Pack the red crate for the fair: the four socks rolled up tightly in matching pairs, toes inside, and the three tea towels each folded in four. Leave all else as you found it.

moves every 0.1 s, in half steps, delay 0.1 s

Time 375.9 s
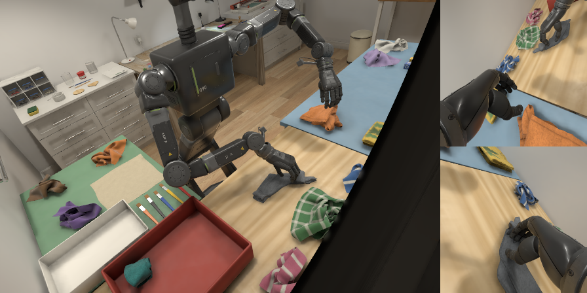C540 R530701426509600497596491473028t515525624i521569626m504568625r487569622l472571609e428659405 L584664492501600493494507600039t515481624i521426626m504426625r487425622l473424609e557587585

R504498498t500494500i500502500m500504500r500502500l500502500
R507500497t500489500i500507500m499510500r500507500l500507500
R507500497499500502500t500494500i500503500m500504500r500502500l500502500
R504498498t500490500i500507500m500508500r500506500l500507500
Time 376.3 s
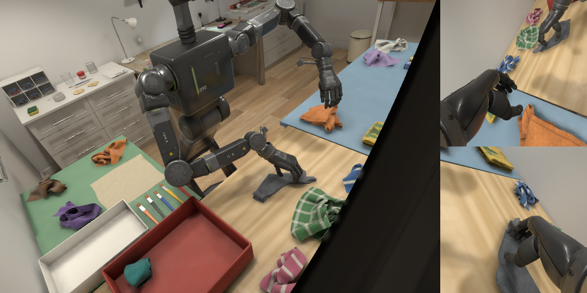C540 R531701426508600497596492473042t515517624i521574625m504575625r487575622l472577609e429659405 L584664492501600493494507600039t515481624i521426626m504426625r487425622l473424609e557587585

R504498498t500493500i500503500m500503500r500503500l500503500
R504500498502500501500t500490500i500506500m500505500r500507500l501506500
R505500499t500494500i500503500m500502500r500504500
R504500498t500492499i500506500m500505500r500506500l501504500
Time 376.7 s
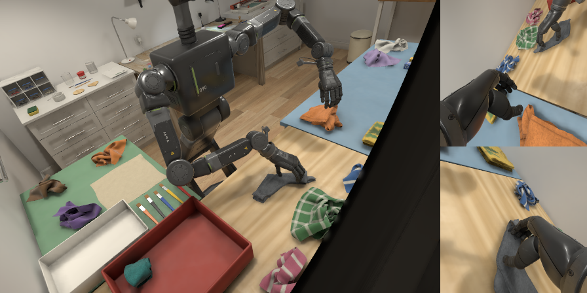C540 R532701426507600498596493473056t515509624i521579625m504581625r487580622l472582610e431658405 L584664492501600493494507600039t515481624i521426626m504426625r487425622l473424609e557587585

R505498496t500495500l500503500
R505498496501500503500t500493500i500506500m500505501r500506500l500503500
R505498499i500505500m500504500l500505499
R505500499t500494499i500505500m500505500r500505500l500505499
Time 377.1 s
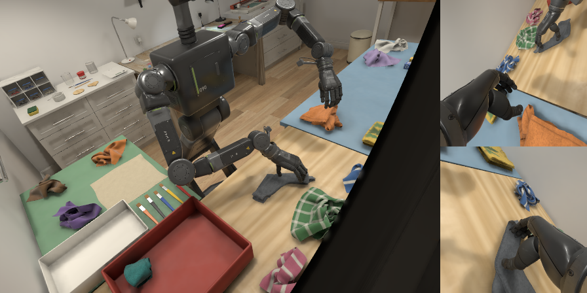C540 R534701425505600498596494473068t515502624i521585626m504585625r487586622l473587609e433658405 L584664492501600493494507600039t515481624i521426626m504426625r487425622l473424609e557587585

R504500498i500504500m500504500r500504500l500505499
R504498498t501495499i500505500m500505500r500505500l500504499
R504498498500500500500i500504500m500504500r500504500l500503499
R505498496t500495500i500505500m500505500r500505500l500504498
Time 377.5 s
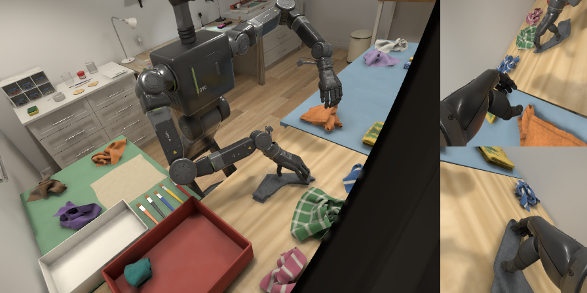C540 R535701425505600498596494473079t515497623i521591626m504591625r487592622l473593608e434658405 L584664492501600493494507600039t515481624i521426626m504426625r487425622l473424609e557587585

R507500497501500503500t500497501
R505500499t500495500i500505500m500505500r500505500l500504498
R504500498t500498501i500503500r500503500
R504498498t500495500i500505500m500506500r500505500l499506497
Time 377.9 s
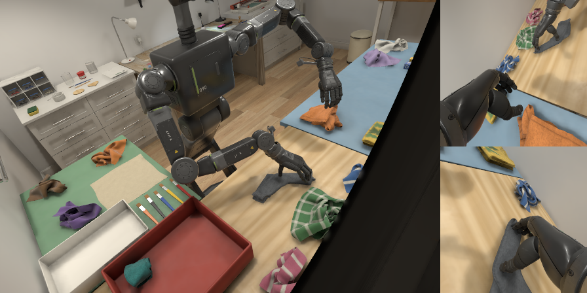C540 R536701425504600498596496473088t515493624i521596626m504596625r487597622l473594607e436657405 L585664492501600493494507600039t515481624i521426626m504426625r487425622l473424609e557587585

R504498498502500501500t500497500m500505500l499506497
R505500499t500495498i500505499m500506500r500505500l499506497
R507500497t500496498i500504499m500505500r500505500l499506497
R505498496499500502500t500498499i500505499m500505500r500505499l499506497
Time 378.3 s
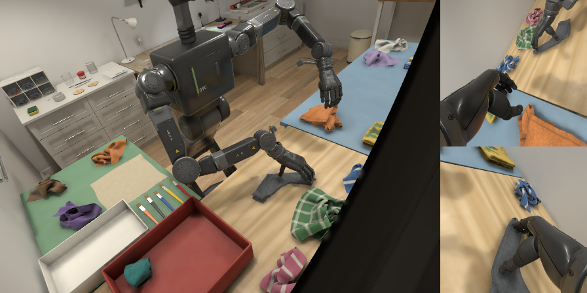C540 R538701425503600499596497473096t515488623i521601625m504602625r487602622l473598606e437657406 L584664492501600493494507600039t515481624i521426626m504426625r487425622l473424609e557587585

R504498498l499506497
Rt500502501
hold
hold
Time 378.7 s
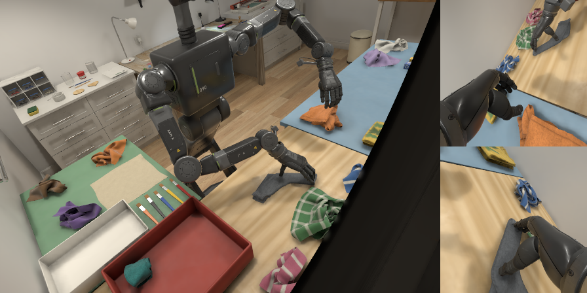C540 R538701424502600499596497473096t515487623i521605624m504606625r487606621l472604603e438656406 L585664492501600493494507600039t515481624i521426626m504426625r487425622l473424609e557587585

hold
hold
hold
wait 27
R501496498503500507500t500502501i500498501m500498500r500498500l500499501
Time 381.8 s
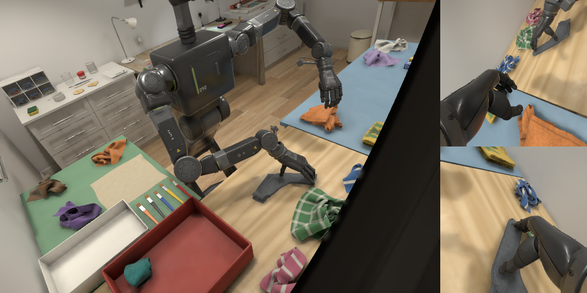C540 R538701424502600499596497473096t515488623i521605624m504606625r487606621l472604602e438656406 L584664492501600493494507600039t515481624i521426626m504426625r487425622l473424609e557587585

R504494498504500512500t500504501i500496501r500496500l500498501
R507492497504500512500t500508502m500499500r500493500l500495502
R504494498502500508500t500512502i500496501m500499500
R504496498t500516503i500496501m500498501
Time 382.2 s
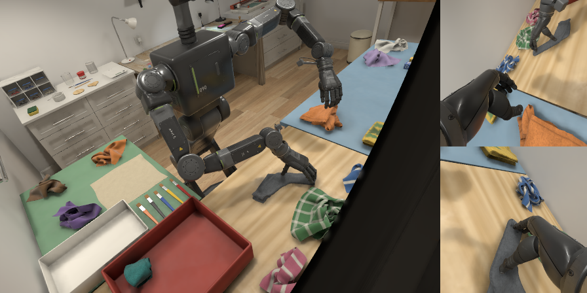C540 R539700424495600501596505473093t515493624i521598626m504604625r487601621l472600604e442655406 L585664492501600493494507600039t515481624i521426626m504426625r487425622l473424609e557587585

R504498498501500503500t500510502i500499500
R504498498t500494499i500506498m500498500r500498500l500499501
R505498499501500503500t500492498i500502498m500494499r500496500l501497502
R507498497i500500498m500492499
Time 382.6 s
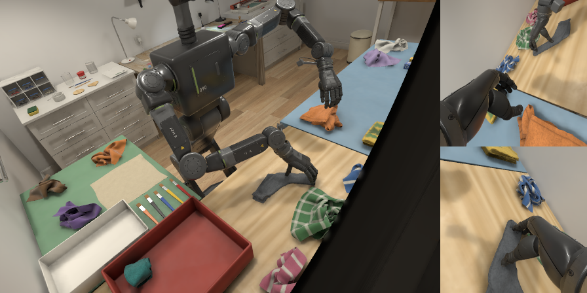C540 R540700424493600501596507473082t515501626i521595627m504602626r487598621l472599605e444654406 L584664492501600493494507600039t515481624i521426626m504426625r487425622l473424609e557587585

R505498496501500503500t500500498i500496498m500495499r500495500l501495502
R504498498t500502499i500499499m500495500l500499501
R504496498501500503500t500504500i500496500m500495501r500495500l500499501
R504498498t500506500i500496500m500494500l500497501
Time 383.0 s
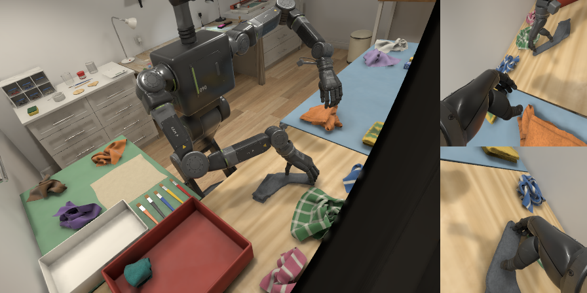C540 R542700423491600502596509473080t515499624i521593625m504595625r487593621l473595607e446653406 L585664492501600493494507600039t515481624i521426626m504426625r487425622l473424609e557587585

R504498498501500503500t500506500i500495500m500495500r500495501
R504498498t500505500i500496500m500495500l500495502
R505498496502500501500t500505500i500495500m500495500r500495500l499497500
R504498498t500505500m500495500
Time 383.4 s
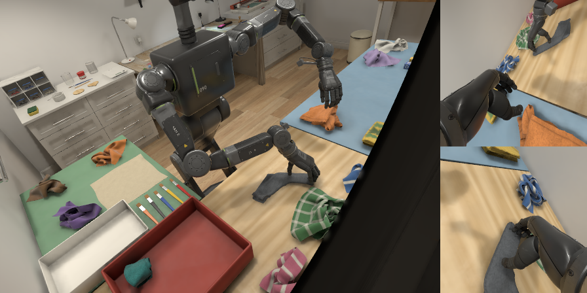C540 R543700423489599502596511473068t515505624i521587625m504588625r487588622l473588610e448652407 L585664492501600493494507600039t515481624i521426626m504426625r487425622l473424609e557587585

R505498499t500505500i500498500m500499500r500495500l500497500
R505498499499500502500t500501500i500498500m500498500r500498500l500499500
R504500498501500503500t500505500i500495500m500495500r500495500l500495500
R504500498
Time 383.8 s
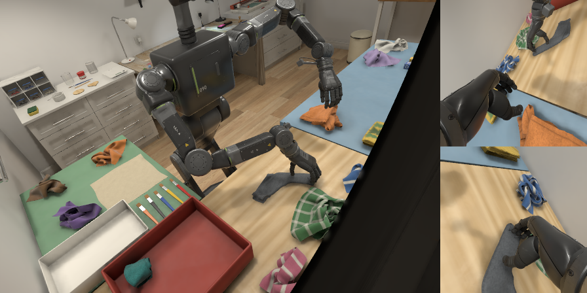C540 R544700423488599503596512473060t515509624i521584625m504585625r487583622l473585609e450651407 L584664492501600493494507600039t515481624i521426626m504426625r487425622l473424609e557587585

R504498498t500505500i500495500m500495500r500495500l500496500
R504498498501500503500t500504500i500496500m500495500r500496500l500497500
R504500498t500504500i500495500m500495500r500495500l500496500
R504500498499500497500t500504500i500495500m500495500l500496500
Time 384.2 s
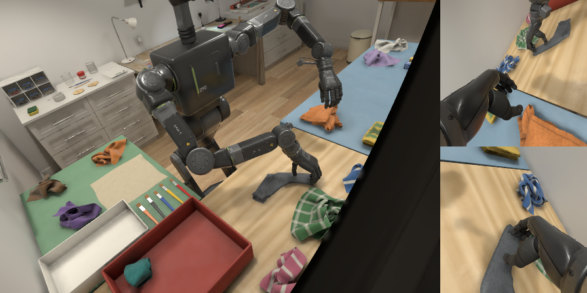C540 R545700422487599503595514473048t515515624i521578625m504578625r487577621l473580609e451651408 L585664492501600493494507600039t515481624i521426626m504426625r487425622l473424609e557587585

R503500499498500492500t500504500i500495500m500495500r500495500l500496500
R498504499494500483500t500504500i500496500m500495500l500496500
R497504501492500474500t500504500
R496504500495500481500m500499500r500496500l500495500
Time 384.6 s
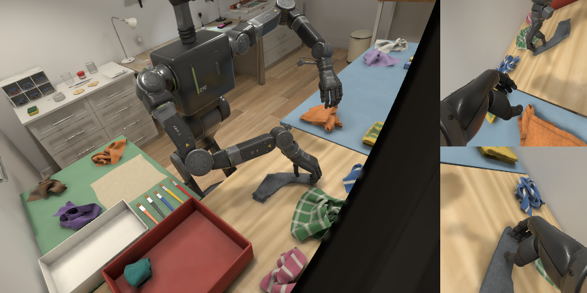C540 R547701422495600501596505473038t515519624i521572625m504572625r487572621l472574609e449652408 L585664492501600493494507600039t515481624i521426626m504426625r487425622l473424609e557587585

R497500501498500492500t500505499i500497499m500499499r500495500l500495500
R501500498t500503500i500499500m500500499r500497500l500498500
R504500498t500499500i500502500m500502500r500503500l500504500
R504498498t500494501i500506501m500505501r500509500l500509500
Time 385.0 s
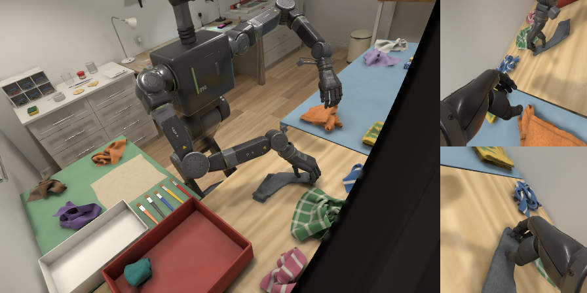C540 R547701422502600499596498473032t515523624i520570625m504571624r487568621l472570609e446654408 L584664492501600493494507600039t515481624i521426626m504426625r487425622l473424609e557587585

R504498498t500496500i501504500m500503501r500506500l500506500
R504500498501500503500t500492500i501508500m500506500r500508500l500507500
R507500497502500504500t500496500i501504500m500501500r500501500l500501500
R507500497501500505500t500491500i500509500m500506500r500506500l500506500e517488499
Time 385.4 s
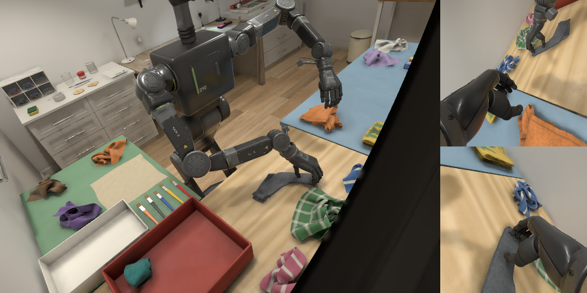C540 R548701422500600499596500473044t515517624i521577625m504577625r487577622l472579610e447654408 L584664492501600493494507600039t515481624i521426626m504426625r487425622l473424609e557587585

R505502499503500507500t500495500i500505500m500502500r500502500l500502500
R504502498503500507500t500490499i500510499m500507500r500507500l500507500
R504502498501500505500t500494500i500505500m500503500r500503500l500502500
R504502498500500504500t500490499i500510499m500508500r500507500l501505500
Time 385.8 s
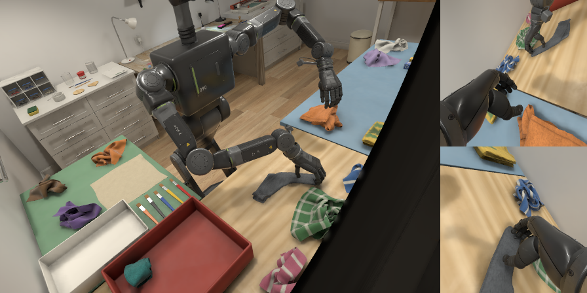C540 R549702421496600501596504473058t515510624i521584625m504581625r487582622l472585610e450652408 L585664492501600493494507600039t515481624i521426626m504426625r487425622l473424609e557587585

R504502498501500505500t500494500i500507500r500503500
R505504496t500493499i500511499m500510500r500506500l500505499
R505504496t500495500i500509500m500509500l500504499
R504504498t500493500i500511500m500510500r500506500l500505498
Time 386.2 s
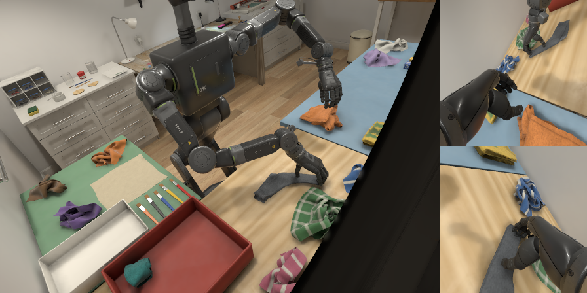C540 R551702421493600501596507473071t515503624i521590625m504588625r487588622l473589609e453651409 L584664492501600493494507600039t515481624i521426626m504426625r487425622l473424609e557587585

R504504498501500503500m500508500
R505504496t499491499i500510499m501508500r500505500l500504498
R505506496
R501504498499500495500t499493499
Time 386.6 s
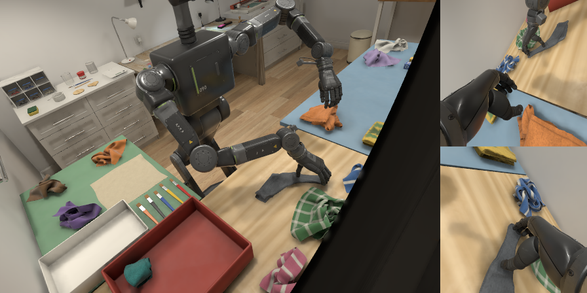C540 R552701420493600502596507473084t515498624i520596625m504598625r487593622l473594607e454650409 L584664492501600493494507600039t515481624i521426626m504426625r487425622l473424609e557587585

R498500499497500489500t500499500i501504499m500502500r500499500l500500501
R496496500496500491500t500511501i500493501m499497500r500497500l500498501
Rt501518502i500488502m499494501
Rt501519501i500489502m500493501
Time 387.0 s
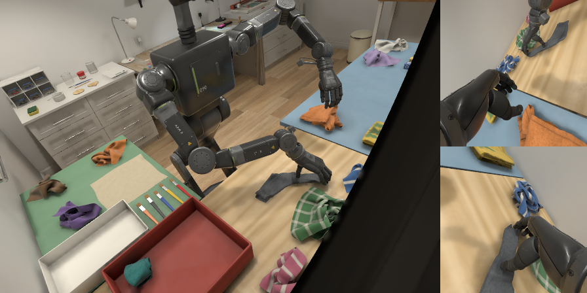C540 R552702420499600500596501473084t515500624i521598625m504599625r487593622l473593608e452651409 L585664492501600493494507600039t515481624i521426626m504426625r487425622l473424609e557587585

Ri500492501m500494500r500498500l499501500
Rt500505500i500496500r500497500l499500500
Rt500504499i500496499m500495499r500495500l499498500
Rt500504499i500496499m500495500r500494500l500496501
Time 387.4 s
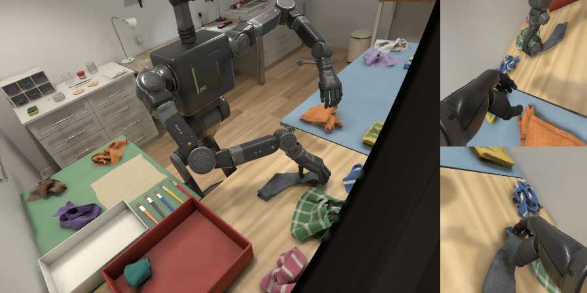C540 R552701420498600499596501473062t515513625i521588626m504592625r487590622l472591609e452651409 L585664492501600493494507600039t515481624i521426626m504426625r487425622l473424609e557587585

R500496500501500498500t500503499r500495500l500496500
R502490504i500497500m500496501r500494500l500494500
R500482507500500496500m500497500l500497500
R499478506499500495500t500496500i500501500m500499500r500501500l500501500
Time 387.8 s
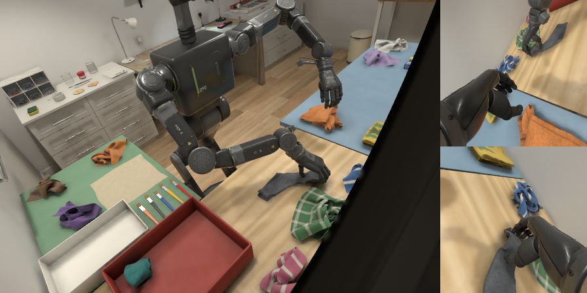C540 R553700421499600500596501473054t515516624i521583625m504587625r487583622l472584609e452651409 L585664492501600493494507600039t515481624i521426626m504426625r487425622l473424609e557587585

R497480501497500493500t500493501l500504500
R498484499499500495500t500488500i500507500m500504500r500509500l500507499
R497486501499500495500l501504500
hold
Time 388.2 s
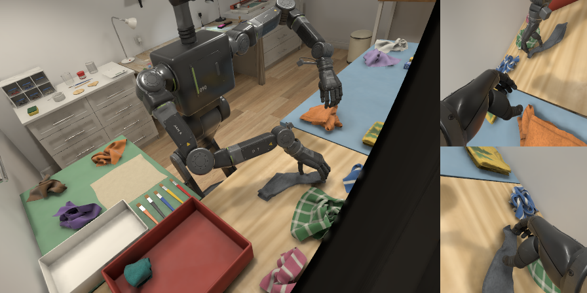C540 R553697421503600499596496473065t515508625i521587626m504588625r487588622l472590609e451652408 L584664492501600493494507600039t515481624i521426626m504426625r487425622l473424609e557587585

Rl500501500
Rt500501500m500499500r500499500l500499500
Rt500505500r500495500l500497500
Rt500509500i500497500m500498500r500494500l500496500
R498496499t500503500i500498500m500497500r500498500l500499500
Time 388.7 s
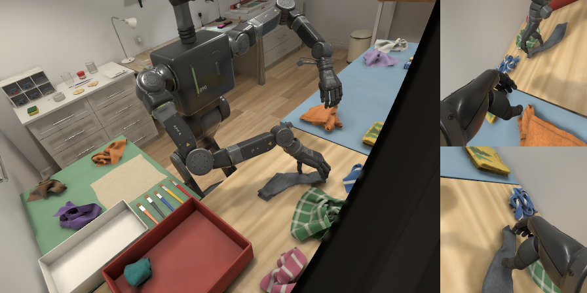C540 R553696421504600498596495473069t515505624i521590626m504589625r487589622l473589609e450652408 L585664492501600493494507600039t515481624i521426626m504426625r487425622l473424609e557587585

Ri500496500m500497500r500499500
Rl500499500
Rt500501500i501500500r500499500
Rt500502500i500496500m500497500r500497500l500497500
